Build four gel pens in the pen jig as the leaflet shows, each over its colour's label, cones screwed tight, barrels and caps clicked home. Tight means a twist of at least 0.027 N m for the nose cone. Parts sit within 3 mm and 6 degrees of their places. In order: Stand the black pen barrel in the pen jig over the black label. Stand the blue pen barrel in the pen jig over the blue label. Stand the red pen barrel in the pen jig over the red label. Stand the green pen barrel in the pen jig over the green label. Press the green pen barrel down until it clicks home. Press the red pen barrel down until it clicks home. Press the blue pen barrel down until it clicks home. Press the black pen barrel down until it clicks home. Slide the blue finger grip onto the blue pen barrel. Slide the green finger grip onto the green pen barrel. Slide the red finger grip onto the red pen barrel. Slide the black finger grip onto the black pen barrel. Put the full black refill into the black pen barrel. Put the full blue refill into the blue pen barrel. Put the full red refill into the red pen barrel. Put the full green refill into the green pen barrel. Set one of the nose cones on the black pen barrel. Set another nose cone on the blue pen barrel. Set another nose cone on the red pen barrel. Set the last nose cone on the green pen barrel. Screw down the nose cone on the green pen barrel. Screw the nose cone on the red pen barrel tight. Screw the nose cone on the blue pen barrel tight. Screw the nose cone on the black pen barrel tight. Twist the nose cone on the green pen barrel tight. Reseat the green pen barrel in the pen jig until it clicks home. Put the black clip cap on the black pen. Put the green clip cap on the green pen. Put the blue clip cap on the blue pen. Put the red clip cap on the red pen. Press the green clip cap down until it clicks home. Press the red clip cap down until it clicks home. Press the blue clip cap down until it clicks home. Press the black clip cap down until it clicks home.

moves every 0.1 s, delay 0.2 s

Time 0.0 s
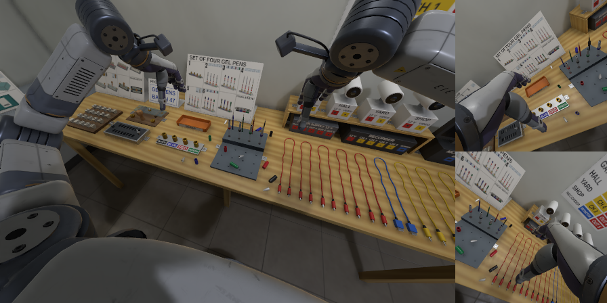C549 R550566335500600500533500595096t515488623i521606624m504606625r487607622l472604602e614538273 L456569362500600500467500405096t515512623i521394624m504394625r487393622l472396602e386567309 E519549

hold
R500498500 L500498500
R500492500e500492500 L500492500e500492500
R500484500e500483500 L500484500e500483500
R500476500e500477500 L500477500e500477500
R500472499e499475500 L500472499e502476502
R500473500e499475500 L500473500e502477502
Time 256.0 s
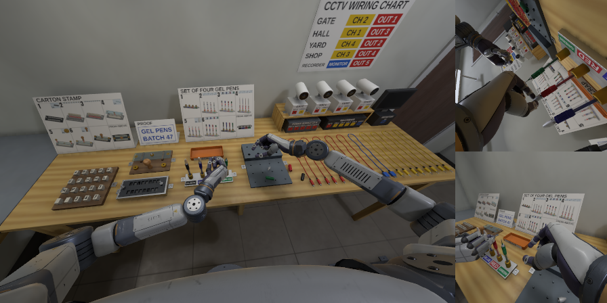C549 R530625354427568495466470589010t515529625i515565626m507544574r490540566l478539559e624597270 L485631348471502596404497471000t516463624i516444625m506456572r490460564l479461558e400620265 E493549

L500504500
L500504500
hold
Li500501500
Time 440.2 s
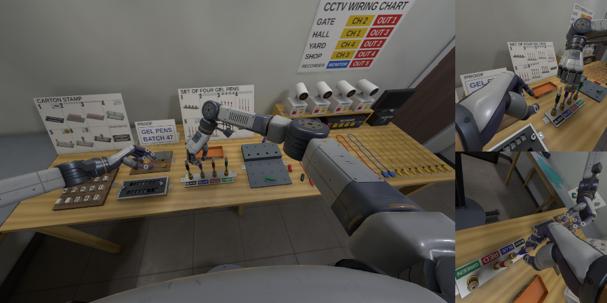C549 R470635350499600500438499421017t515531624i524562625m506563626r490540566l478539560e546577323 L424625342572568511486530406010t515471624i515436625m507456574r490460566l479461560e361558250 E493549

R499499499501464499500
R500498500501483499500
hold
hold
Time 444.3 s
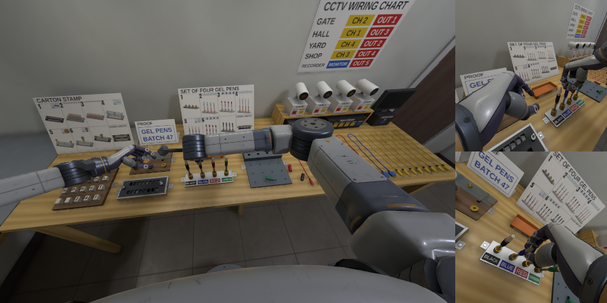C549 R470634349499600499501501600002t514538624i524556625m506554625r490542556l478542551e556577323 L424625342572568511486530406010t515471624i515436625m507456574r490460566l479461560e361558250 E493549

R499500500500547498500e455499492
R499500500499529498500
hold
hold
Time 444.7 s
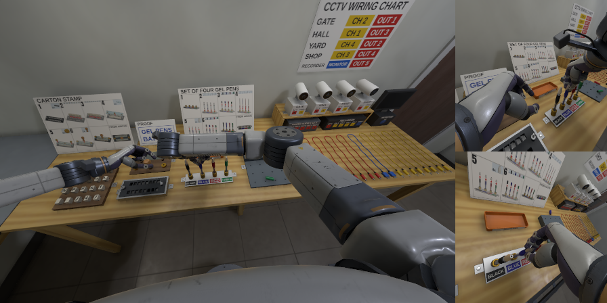C549 R469635349499600501564500577003t514538624i524556625m506555625r490542556l478542551e537581320 L424625342572568511486530406010t515471624i515436625m507456574r490460566l479461560e361558250 E493549

R501500500500500500500
hold
hold
Rt504510497i499495498r500501500
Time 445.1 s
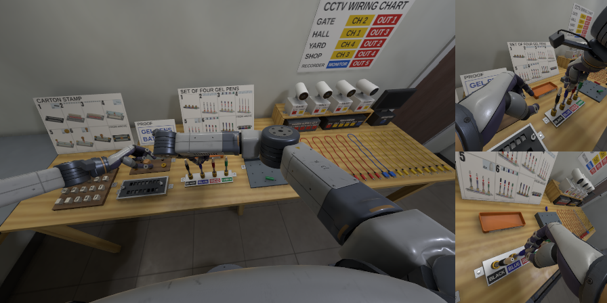C549 R469635349499600501567500575003t513538624i524556625m506555625r490542556l478542551e534581320 L424625342572568511486530406010t515471624i515436625m507456574r490460566l479461560e361558250 E493549

Rt502504499i499498499m500498499
Rt500499500i500501500m500501500r500499500
Rt500497500i500503500m500503500r500499500
Rt500496500i500504500m500505500
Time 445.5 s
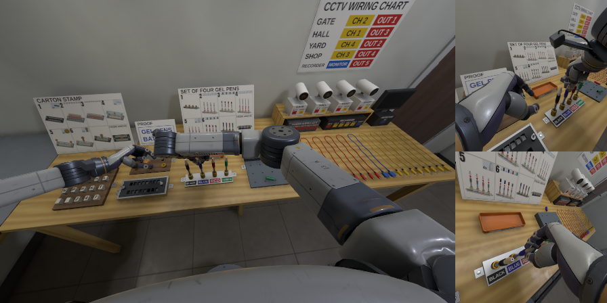C549 R469635349500600501567500575004t513536624i523557625m506555625r490542556l478542551e535580320 L424625342572568511486530406010t515471624i515436625m507456574r490460566l479461560e361558250 E493549

R500500500t501495500i500505500m500507500r500499502l500499501
Rr500499506l501498505
Rt501498500r500499505l500499504
Rt501500500l500499503
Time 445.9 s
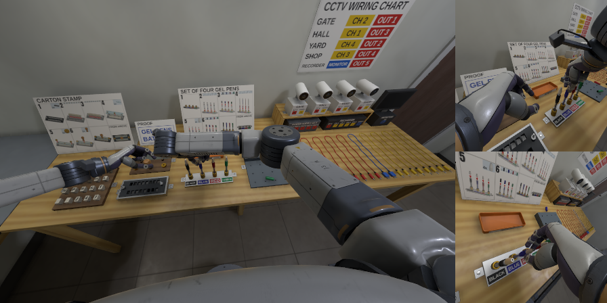C549 R469634349500600501567500575016t514531624i524562625m506562625r490541559l478540553e535580320 L424625342572568511486530406010t515471624i515436625m507456574r490460566l479461560e361558250 E493549

R500500500499486500500m501500500r500500502l500500502
R500500500500466500500r500500502e529489509
R502500500500452500500r500500502l501500502
R502500500500447500500r500500502e547482510
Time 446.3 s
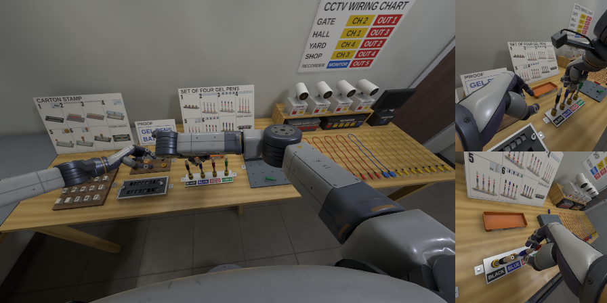C549 R469635349500600500550500587017t515531624i524562625m506563625r490540563l478540556e540579321 L424625342572568511487530406010t515471624i515436625m507456574r490460566l479461560e361558250 E493549

R502500500500447500500r500500502l500500502
R501500500500447500500r500500502l500500502
R501500500500447500500e544489500
R501500500500447501500
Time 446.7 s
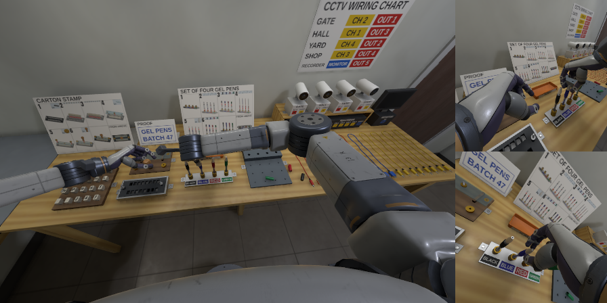C549 R470634349501600500478500598017t515531624i524562625m507563625r490540565l478540559e558573324 L424625342572568511486530406010t515471624i515436625m507456574r490460566l479461560e361558250 E493549

R501499501500450501500l501499500e528484499
R501500501499456501500e518479500
R500499502499460501500
R500499502500463501500
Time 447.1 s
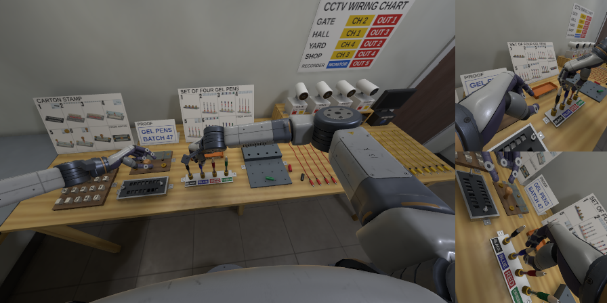C549 R470635349501600500426500567017t515531624i524562625m507563625r490540566l479539559e568569324 L424625342572568511486530406010t515471624i515436625m507456574r490460566l479461560e361558250 E493549

R499499502500466501500
R500499502500468501500
R500499501500465500500e493528498
R500500500500461500500
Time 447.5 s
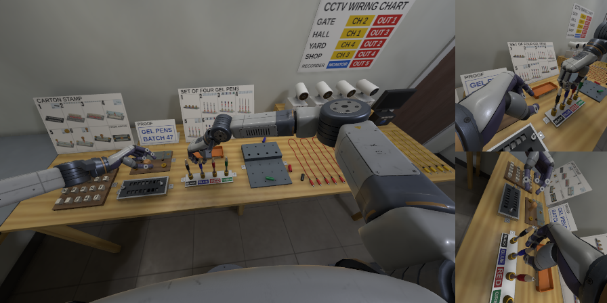C549 R470635349500600500403500523017t515531624i524562625m507563625r490540566l479539559e570564324 L424625342572568511486530406010t515471624i515436625m507456574r490460566l479461560e361558250 E493549

R500501500500458500500
R499500501500453500500
R499500501500449500500
R498500500500447500500e441500499
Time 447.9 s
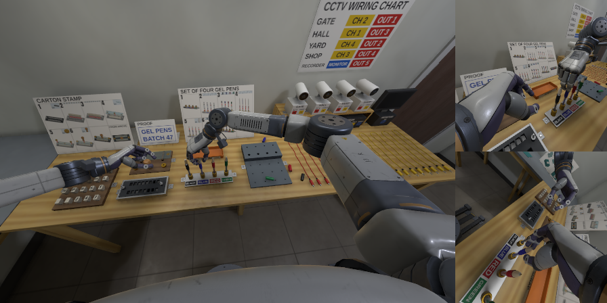C549 R470635349500600500405500468017t515531624i524562625m507563625r490540566l479539559e565574323 L424625342572568511486530406010t515471624i515436625m507456574r490460566l479461560e361558250 E493549

R499501500500447500500
R499500500501447499500
R500500500501454499500
R500499500501471499500
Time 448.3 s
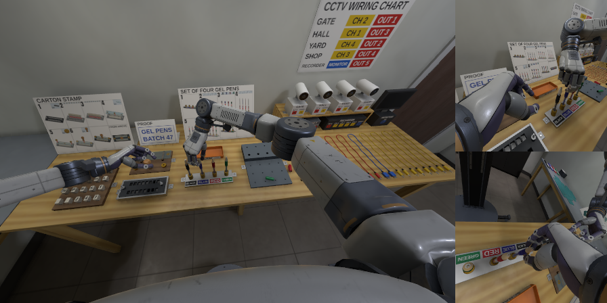C549 R470635349499600499451499413017t515531624i524562625m507563625r490540566l479539559e543576323 L424625342572568511486530406010t515471624i515436625m507456574r490460566l479461560e361558250 E493549

hold
hold
hold
R500500501
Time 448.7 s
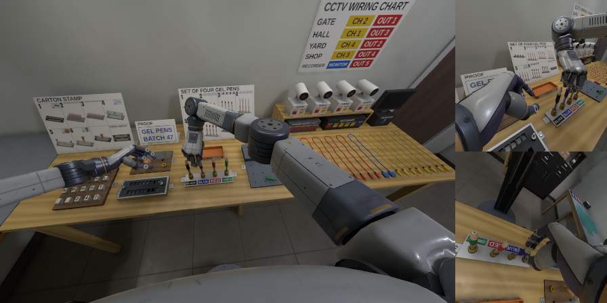C549 R470635349499600500483499401017t515531624i524562625m507563625r490540566l479539559e526574319 L424625342572568511486530406010t515471624i515436625m507456574r490460566l479461560e361558250 E493549

R499499500500500499500t500505500i500496500m500495500
hold
R500500500t500505500i500496500m500495500
Rt500504500i500496500m500495500
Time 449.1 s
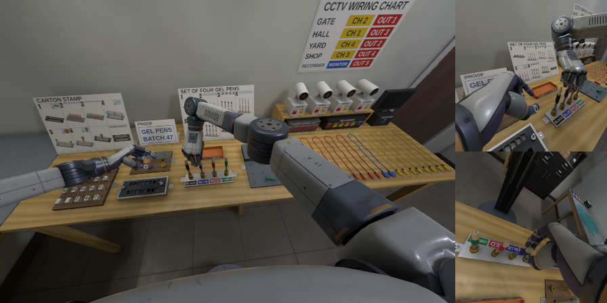C549 R470634349500600500483500401010t515534624i524559625m507559625r490540566l479539559e525573318 L424625342572568511486530406010t515471624i515436625m507456574r490460566l479461560e361558250 E493549

Rt500504500i500496500m500495500
Rt500501500i500499500m500499500
Rt501508497i499497498m499497497r500500499l500501499
Rt502515494i498494497m499494496r500500497l500500497
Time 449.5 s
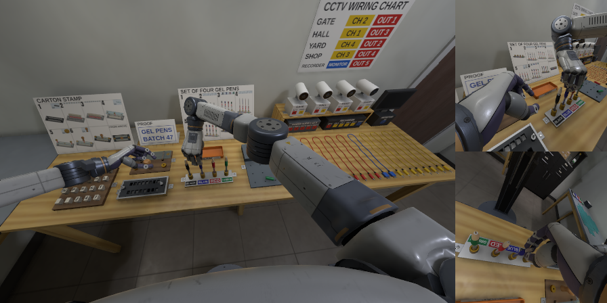C549 R469634349500600500483500401005t515536625i524557626m507556626r490540566l479539559e524574318 L424625342572568511486530406010t515471624i515436625m507456574r490460566l479461560e361558250 E493549

Rt502518493i498492497m499492496l501500497
Rt502516494i498491497r500500497l501500497
R500500500500506500500i498490497r500500497
R500500500500525500500l500500498e538502512
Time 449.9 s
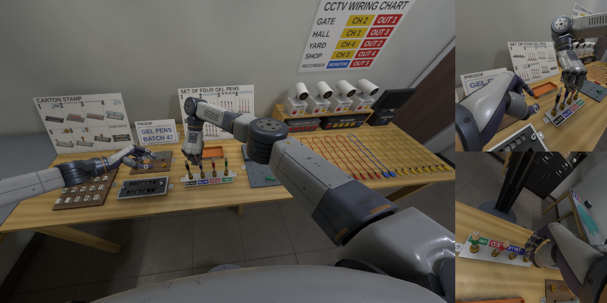C549 R470635349500600500483500401002t515539624i524558625m506555624r490540563l479539556e524574318 L424625342572568511486530406010t515471624i515436625m507456574r490460566l479461560e361558249 E493549

R501500500500543500500i498490496r500500497l500500498
R502500500500552501500
R501500500500553501500m500497499r500501497l500501498e569506506
R500500500500553501500
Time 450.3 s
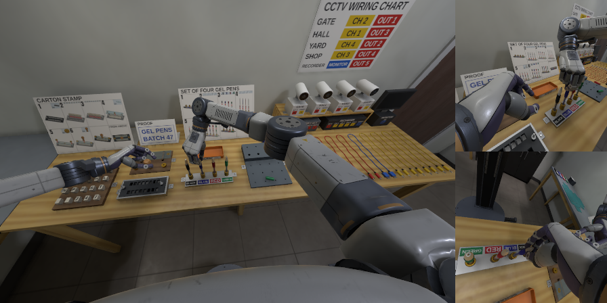C549 R470634350501600500446501416000t514539624i523558625m506552624r490540560l479539554e537574322 L424625342572568511486530406010t515471624i515436625m507456574r490460566l479461560e361558250 E493549

R500500499500552501500
R500500499500547501500t502516494i498489496m500496498r500501499l500501499e542484499
R500499500500542501500e528473501
R499499500500538501500
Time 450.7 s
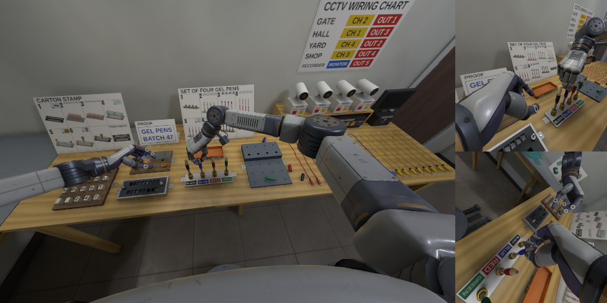C549 R470634350501600500404501473000t514540624i524558625m506552624r490541558l479540552e562575323 L424625342572568511486530406010t515471624i515436625m507456574r490460566l479461560e361558250 E493549

R499500499500536501500r499501499l500501499
R499500499500534501500e506490500
R499500499500534500500e504511498
R499500500500539500500e500524497
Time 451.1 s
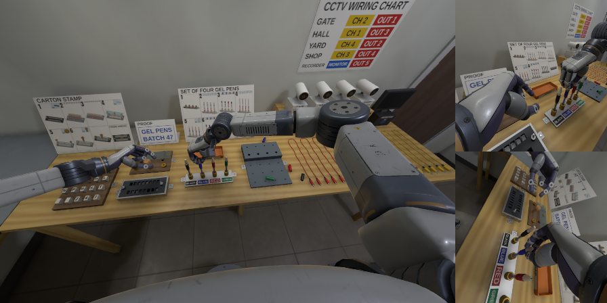C549 R470635349500600500403500525000t514540624i524557625m506552624r490542556l478542551e570565324 L424625342572568511486530406010t515471624i515436625m507456574r490460566l479461560e361558250 E493549

R499500501500543500500
R498500501500548500500
R498500501500552500500e471515501
R498500501500553500500
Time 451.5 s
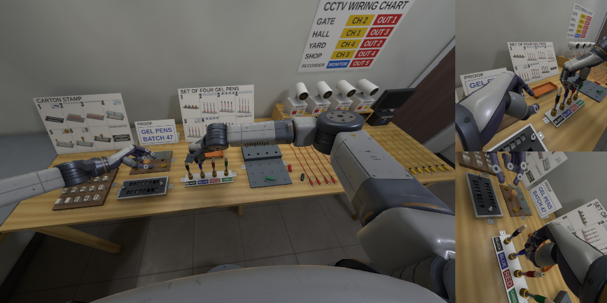C549 R470635349500600499437500578000t513540624i524557625m506552624r490542556l478542551e568573323 L424625342572568511486530406010t515471624i515436625m507456574r490460566l479461560e361558250 E493549

R499500501500554499500t504516494i498489496m500497499r500501499e455511500
R499500501500554499500
R498499501500554499500
R499500501500553499500e450512491
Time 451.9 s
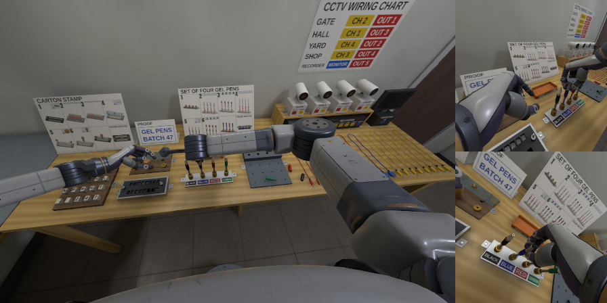C549 R469635349499600500506500600000t513539624i524556625m506553624r490543556l478542551e552578323 L424625342572568511486530406010t515471624i515436625m507456574r490460566l479461560e361558250 E493549

R499500501499551498500e452502491
R500500501499535498500t505517493e466494495
R500500501499516499500
hold
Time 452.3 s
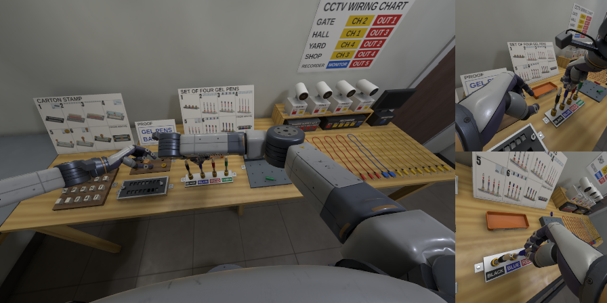C549 R469635349499600500565500576000t513539624i524556625m506553624r490543556l478542551e535580320 L424625342572568511486530406010t515471624i515436625m507456574r490460566l479461560e361558250 E493549

hold
hold
R500500501500501499500t503510497i498494498m500498499
Rt500501500i500499500m500499500
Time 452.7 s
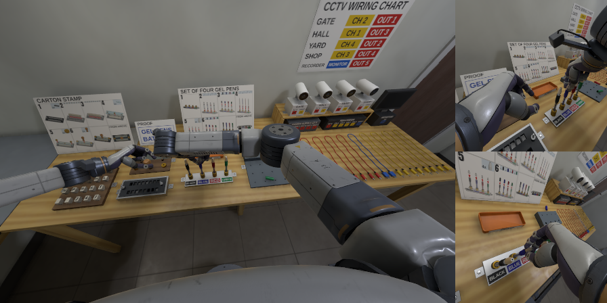C549 R469635349499600500567500574000t513539624i524556625m506553624r490543556l478542551e534579320 L424625342572568511486530406010t515471624i515436625m507456574r490460566l479461560e361558250 E493549

Rt500498500i500502500m500502500
Rt500497500i500504500m500504500
Rt501495499i500507499m500509500r500499502l500499501
Rt502494500i500505500m500510501r500498504l500498504
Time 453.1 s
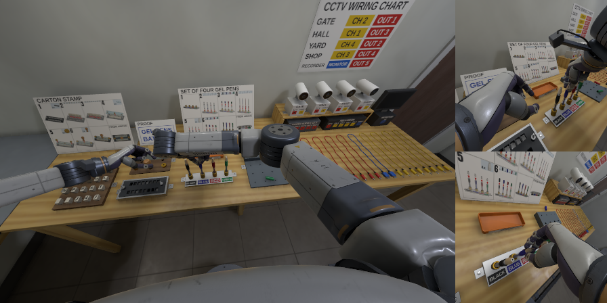C549 R469634349500600501568500574004t513536624i525557625m506554624r490543556l478542551e534579320 L424625342572568511486530406010t515471624i515436625m507456574r490460566l479461560e361558250 E493549

Rm501507501r500498507l501497504
Rt501498501i499500501m501502501l501499505
R500500499499490500500
R500500500499471500500m500499500r500500502l500500503
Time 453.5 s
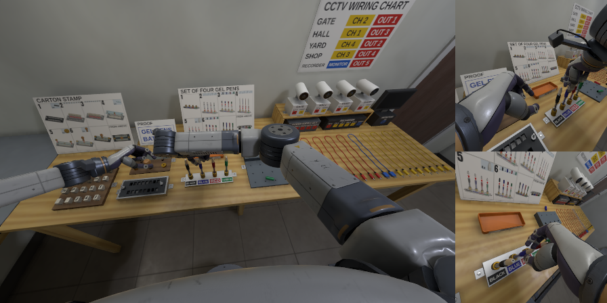C549 R469634349500600501568500573018t514530624i524563625m506564625r490540562l478539555e534579320 L424625342572568511486530406010t515471624i515436625m507456574r490460566l479461560e361558250 E493549

R502500500500455500500r500500502e539486511
R502500500500448500500r500500502l500500502
R502500499500448500500r500500502
R501500499500447500500l501500501e547486504
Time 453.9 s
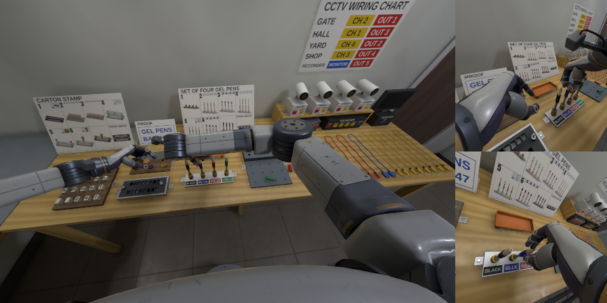C549 R469634349500600500521500598018t515530625i524562626m506563625r490540565l478539558e547575323 L424625342572568511486530406010t515471624i515436625m507456574r490460566l479461560e361558249 E493549

R501500500500447500500
R501500500499447500500
R501500500499450501500e533488498
R501500501500454501500e523482499
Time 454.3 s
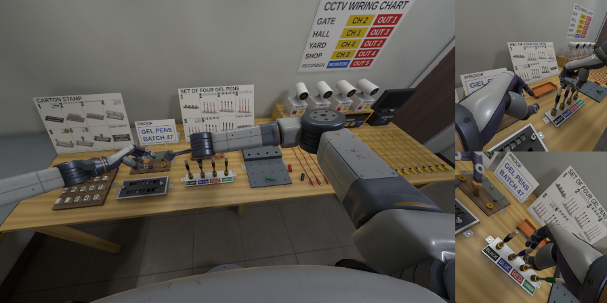C549 R470634349501600500450501587018t515530625i524562626m506563625r490540566l479539559e564570324 L424625342572568511486530406010t515471624i515436625m507456574r490460566l479461560e361558250 E493549

R501500501500458501500e510478501
R500500501499463501500
R499499502499466501500
R499499502500467501500
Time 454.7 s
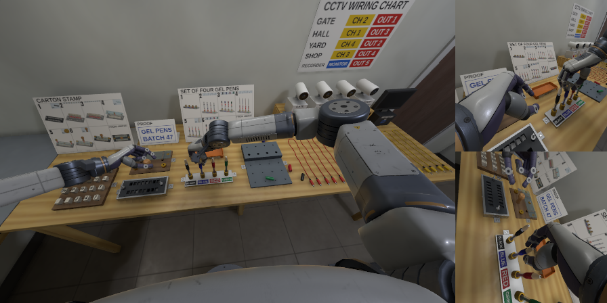C549 R470634349501600500410501543018t515530625i524562626m506563625r490540566l479539559e570562324 L424625342572568511486530406010t515471624i515436625m507456574r490460566l479461560e361558249 E493549

R499499501500465501500e496525498
R500500501500462500500
R500501501500459500500
R500501501500455500500
